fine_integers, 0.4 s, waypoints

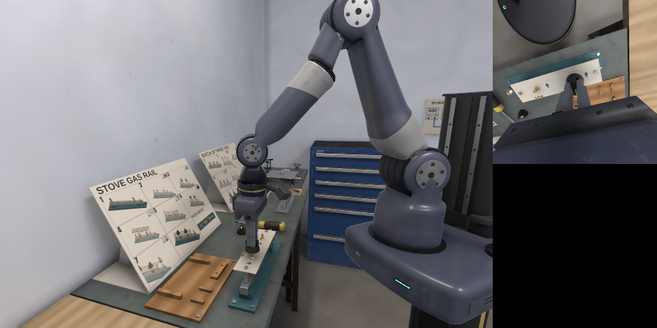R 416 -133 131, 1 0 -100, 65 76 0, 11. Base. Camera 631 390 438, -36 -91 -20, -93 37 -2
41573,-13255,13055,10824,29412,-1,1077,0,0,0

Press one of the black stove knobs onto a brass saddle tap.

41575,-13250,11691,10826,29415,-3,37,-1,-19,-1
